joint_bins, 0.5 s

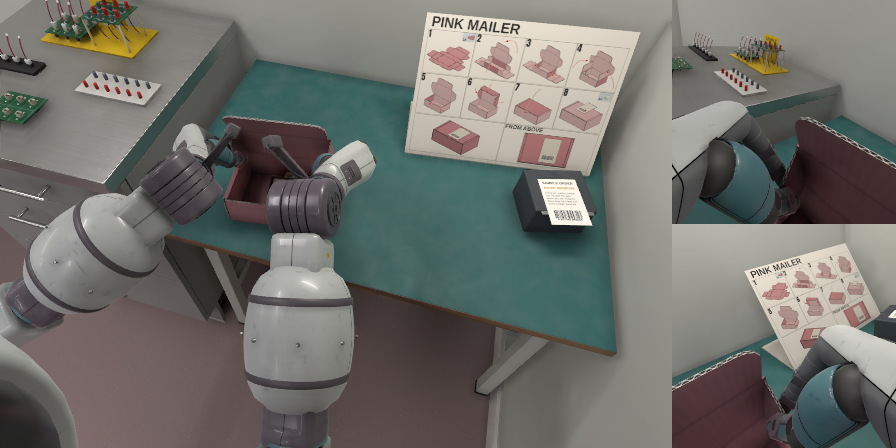R joints 9 13 -2 123 -3 -64 73, 645 -243 143, 56 41 -72, 65 -76 7, 0, tips 26 46 153, 24 69 156, 9 56 79. L joints 28 6 -46 112 -34 -94 111, 633 -52 138, 59 -28 -76, -49 -87 -5, 0, tips 24 -48 153, 24 -73 156, 9 -56 79. Torso joints 549. Base. Camera 103 -372 740, 56 12 -82, 21 -98 0

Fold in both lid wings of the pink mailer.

118 130 129 126 129 140 126 0 127 128 127 128 128 128 128 128 128 121 141 124 132 134 147 130 1 128 128 128 128 128 128 128 128 128 128 128 128 128
